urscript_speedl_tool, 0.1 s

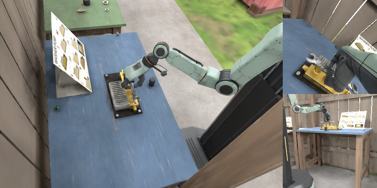R 40 852 673, -6 100 -2, -94 -6 -32, 6, tips 22 37 129, 24 70 131, 8 54 76, -13 52 68. Base. Camera 1817, 9 80 60, 99 -11 0

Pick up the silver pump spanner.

speedl(in_tool([-0.007, -0.004, 0.039, 0.02, -0.02, -0.02]), a=5)
rq_move(255)
set_thumb([0.000, 0.000, 0.000])
set_index([0.000, 0.000, 0.000])
set_middle([0.000, 0.000, 0.000])
set_ring([0.000, 0.000, 0.000])
set_base([0.000, 0.000, 0.00])
